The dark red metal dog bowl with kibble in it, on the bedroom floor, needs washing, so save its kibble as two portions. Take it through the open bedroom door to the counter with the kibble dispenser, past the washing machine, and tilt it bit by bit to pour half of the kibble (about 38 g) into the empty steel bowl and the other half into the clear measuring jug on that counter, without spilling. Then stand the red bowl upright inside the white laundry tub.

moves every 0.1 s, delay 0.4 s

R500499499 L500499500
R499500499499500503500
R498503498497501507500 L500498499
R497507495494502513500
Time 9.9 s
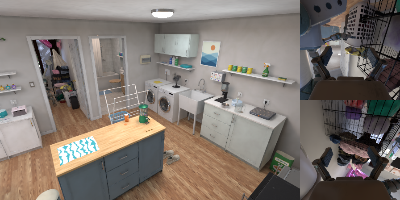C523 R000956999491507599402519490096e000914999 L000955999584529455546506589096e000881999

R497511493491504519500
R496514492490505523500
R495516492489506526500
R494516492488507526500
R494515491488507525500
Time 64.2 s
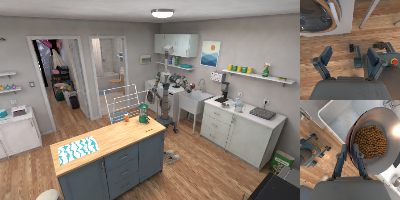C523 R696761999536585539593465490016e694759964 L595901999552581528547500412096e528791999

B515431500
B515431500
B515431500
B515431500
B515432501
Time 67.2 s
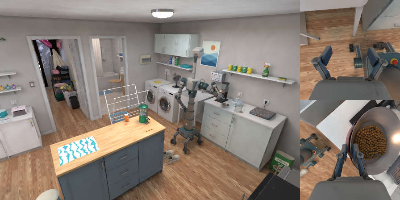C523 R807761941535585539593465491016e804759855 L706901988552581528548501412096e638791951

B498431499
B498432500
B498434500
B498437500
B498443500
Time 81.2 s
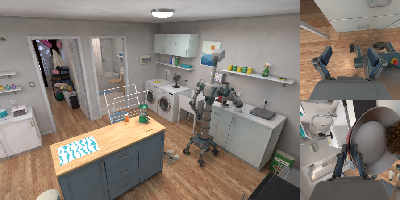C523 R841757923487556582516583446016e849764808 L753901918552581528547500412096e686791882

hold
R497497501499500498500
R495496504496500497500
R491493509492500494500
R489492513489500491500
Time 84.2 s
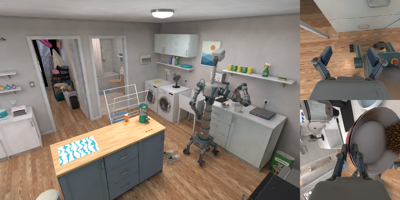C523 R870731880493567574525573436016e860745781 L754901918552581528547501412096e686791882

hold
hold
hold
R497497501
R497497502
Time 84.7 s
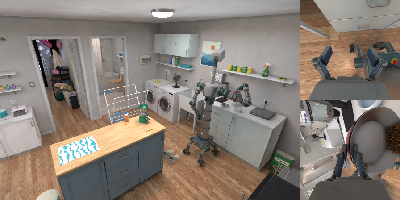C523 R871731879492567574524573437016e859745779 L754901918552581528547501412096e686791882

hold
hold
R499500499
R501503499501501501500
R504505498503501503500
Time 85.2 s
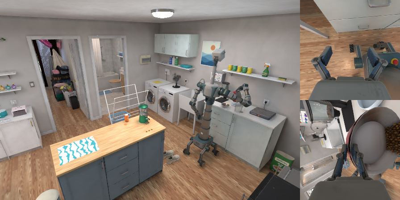C523 R871731879492567574524573437016e859745779 L754901918552581528547501412096e686791882

R506506496504500504500
R506504493505500505500
R506501491505500505500
R505498491505500504500
R504497491505500503500
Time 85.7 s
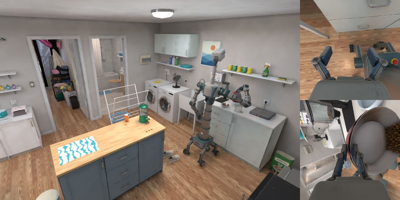C523 R873734878490563577521577440016e857747777 L754901918552581528547501412096e686791882

R503497492505500503500
R502498494504500503500
R502498495503500502500
R501498496503500502500
R501497496503500502500
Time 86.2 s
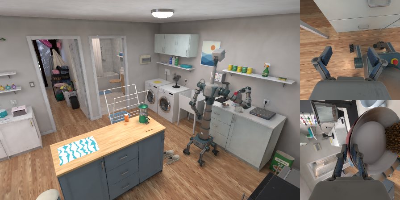C523 R876734874486555582515584447016e854750772 L754901918552581528547501412096e686791882

R501498496503500502500
R501498495503500502500
R501498496503501502500
R501498496503500502500
R501498495503500502500
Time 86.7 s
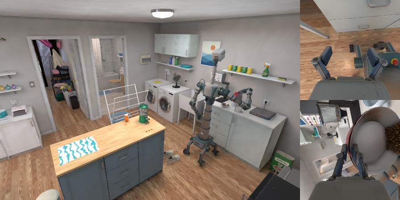C523 R878734871483548586511588453016e852752769 L754901918552581528547501412096e686791882

R501498496503500502500
R501497496503500502500
R501498496503500502500
R501498496503500502500
R501497496504500502500
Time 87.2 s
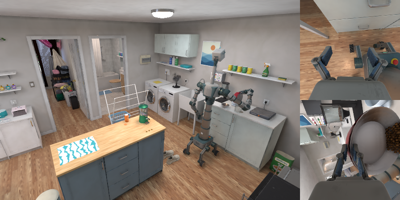C523 R880735868482543589508591458016e849754767 L754901918552581528547501412096e686791882

R501497496503500502500
R500498496503500503500
R500497496503500502500
R501497496503500502500
R501497496503500502500
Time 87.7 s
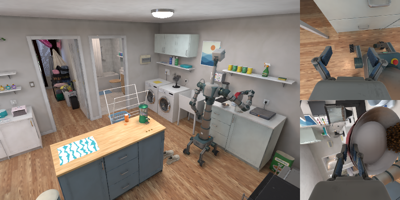C523 R882734866480537591504593463016e848756766 L754901918552581528547501412096e686791882

R501498496504500502500
R501498496504500502500
R501498496503500502500
R500498496503500502500
R500498496503500502500
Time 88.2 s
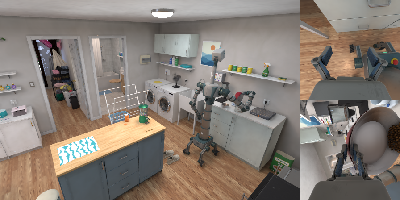C523 R883734864479530593501595469016e846758765 L754901918552581528547501412096e686791882

R501498496503500502500
R501498496503500503500
R501498496503500503500
R501498496503500502500
R501498496504500502500
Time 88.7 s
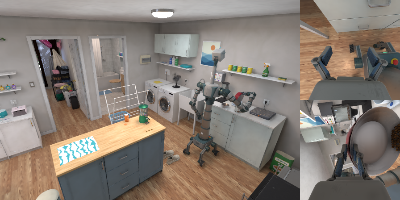C523 R885734861478525594497597474016e844760765 L754901918552581528547501412096e686791882

R501498497504500502500
R500498497503500502500
R500498497
R499498498502500501500
hold
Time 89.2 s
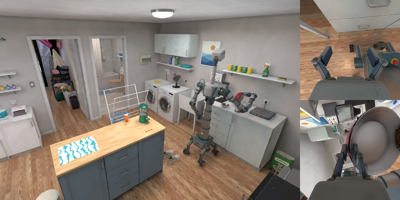C523 R886735859477519596493598479016e843762765 L754901918552581528547501412096e686791882

hold
hold
hold
hold
hold
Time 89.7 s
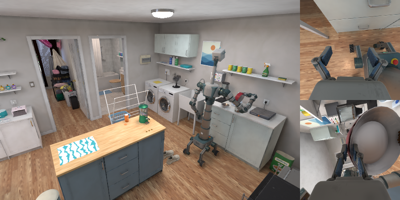C523 R887735858477516596492598482016e842764765 L754901918552581528547501412096e686791882

hold
hold
hold
hold
hold
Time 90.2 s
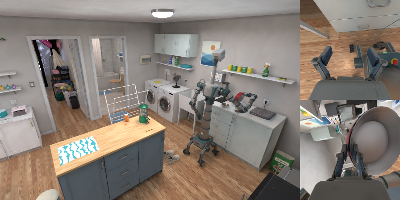C523 R887735858477516596492598482016e842763765 L754901918552581528547501412096e686791882

hold
hold
hold
hold
hold
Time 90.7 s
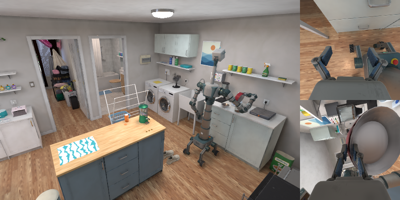C523 R887735858477516596492598482016e842763765 L754901918552581528547501412096e686791882

hold
hold
hold
hold
R498495500497500498500
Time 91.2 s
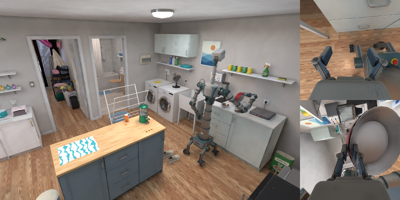C523 R887735858477516596492598482016e842763765 L754901918552581528547501412096e686791882

R498493500494500495500
R497488501489499491500
R495485501485497487500
R492484502483494486500
R489486503484491486500
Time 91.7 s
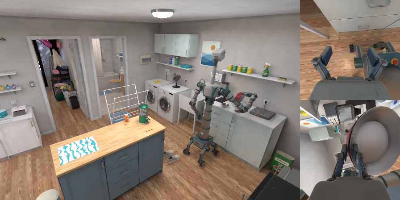C523 R887734858477521595496597477016e843761764 L754901918552581528547501412096e686791882

R486489504485488486500
R484492505486486486500
R483495506487485486500
R483497506488485485500
R483498505489486484500
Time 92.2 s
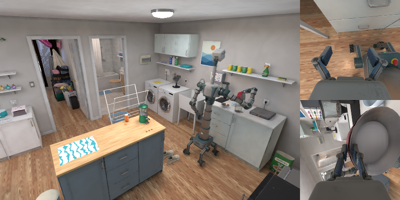C523 R883728859476552582521585452016e853747765 L754901918552581528547501412096e686791882

R483500505490486483500
R484503505491485483500e508484510
R484507505492485483500e507479503
R484512505493485482500e504483499
R484517505493485481500e502494501
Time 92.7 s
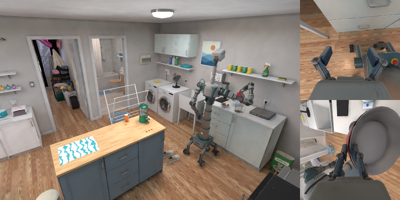C523 R875728862477579556561557445016e862736777 L754901918552581528547501412096e686791882

R484520505494486481500
R484521506495486481500
R485521506496486481500
R484521505497485481500
R484521505499485480500
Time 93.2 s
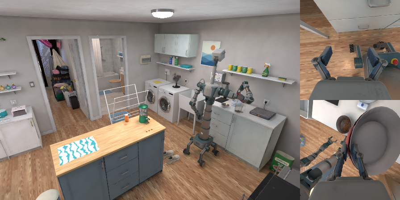C523 R867737865494592540589523461016e864731778 L754901918552581528547501412096e686791882

R485521506500486480500
R485521506501487481500
R486518506502487482500
R488513504501490486500
R491508502501494491500
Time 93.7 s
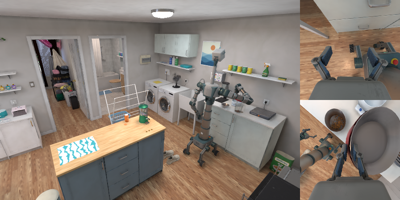C523 R859751869519591537598485487016e863735779 L754901918552581528547501412096e686791882

R495502502501497496500
hold
hold
R499498500500500498500
hold
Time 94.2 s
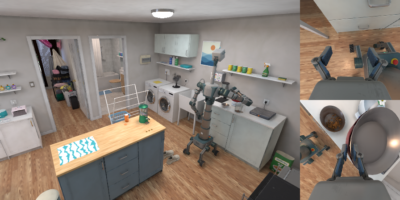C523 R855758871531584544593464502016e861739777 L754901918552581528547501412096e686791882

hold
B500501500
R498497500500500498500 B500504501
B501508502
B501514502
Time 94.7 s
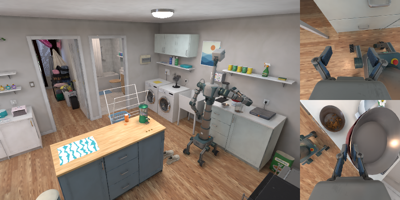C523 R855758871532584543593464502016e861739777 L754901918552581528547501412096e686791882

B502520504
B502526505
B502531506
B503536507
B504540508
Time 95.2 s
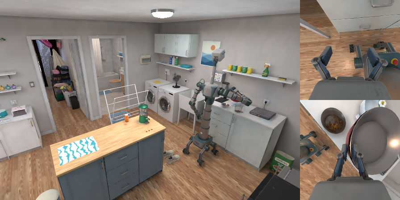C523 R852758876532584544593464503016e859740784 L750901923551581529548501412096e682791887

B504545510
B503549511
B504553511
B504557511
B504561512
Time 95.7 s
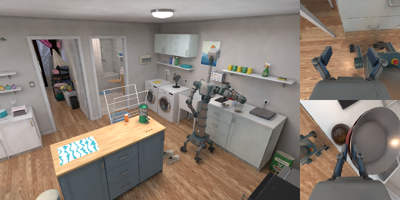C523 R840758898530584545593463506016e849740806 L737901941550581530551501414096e670791903

B505564513
B505566514
B505569514
B505570514
B505572515
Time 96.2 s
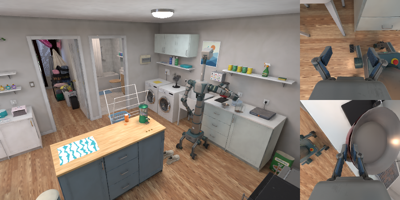C523 R822758926529584546593463510016e837740831 L717901965549581532554501416096e654791921

B505572515
B506573515
B506572515
B505572515
B505570514
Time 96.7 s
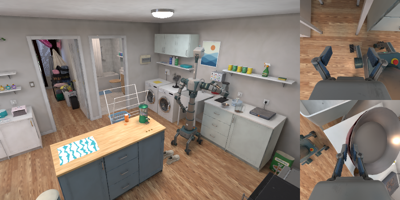C523 R796758963526584547592463515016e817739867 L689901996547581535559501419096e630791948

B505569514
B505567514
B505565513
B504562513
B504559512
